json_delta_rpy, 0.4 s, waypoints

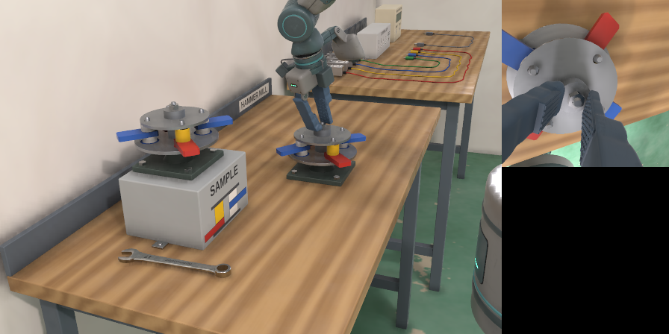R 527 -188 130, -13 -30 -95, -38 -86 33, 25. Camera 174 982 530, 39 -84 -39, -91 -40 -4

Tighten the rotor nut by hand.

{"arm": {"position": {"x": 0.9, "y": 0.8, "z": -9.1}, "rotation": {"roll": -0.3, "pitch": -0.2, "yaw": 3.9}, "grip": 0.07}}
